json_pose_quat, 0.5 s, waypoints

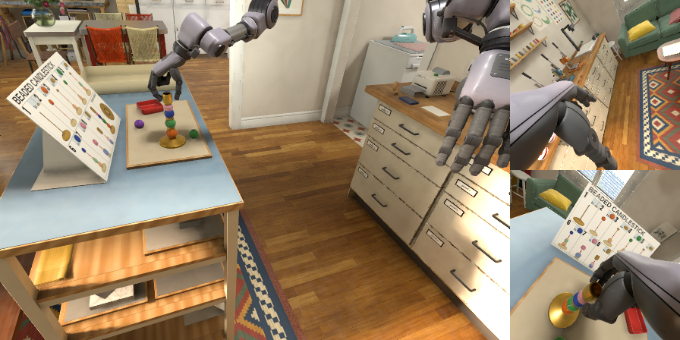R 455 -332 181, 0 2 -100, 68 -73 -1, 37, tips 15 21 125, 23 73 125, 5 73 125, -11 40 66, -27 38 59. L 592 425 333, 0 0 -100, -100 0 0, 96, tips 15 12 123, 26 -105 124, 5 -106 125, -16 -106 122, -40 -102 103. Base. Camera 1092 346 542, -72 -38 -58, -51 86 6
{"right": {"position": [0.455, -0.332, 0.181], "rotation": [0.008, -0.931, -0.366, -0.003], "gripper": 0.037, "thumb": [0.015, 0.021, 0.125], "index": [0.023, 0.073, 0.125], "middle": [0.005, 0.073, 0.125], "ring": [-0.011, 0.040, 0.066], "little": [-0.027, 0.038, 0.059]}, "left": {"position": [0.592, 0.425, 0.333], "rotation": [0.000, -0.707, 0.707, 0.000], "gripper": 0.096, "thumb": [0.015, 0.012, 0.123], "index": [0.026, -0.105, 0.124], "middle": [0.005, -0.106, 0.125], "ring": [-0.016, -0.106, 0.122], "little": [-0.040, -0.102, 0.103]}, "base": [0.000, 0.000, 0.000]}

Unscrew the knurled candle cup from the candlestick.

{"right": {"position": [0.457, -0.332, 0.182], "rotation": [0.001, -0.984, 0.176, -0.002], "index": [0.022, 0.072, 0.125], "ring": [-0.012, 0.040, 0.065]}, "left": {"position": [0.593, 0.424, 0.333]}}
